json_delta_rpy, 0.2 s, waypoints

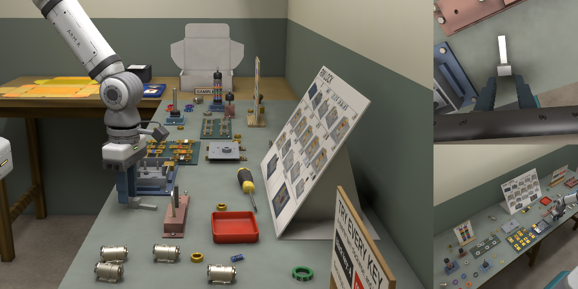R 550 -161 28, 0 0 -100, -30 -95 0, 29. Base. Camera 746 -1185 452, -1 96 -29, 100 1 0

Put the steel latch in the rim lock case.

{"arm": {"position": {"x": -0.1, "y": -0.2, "z": -6.3}, "rotation": {"roll": 0.0, "pitch": -0.1, "yaw": 0.0}}}
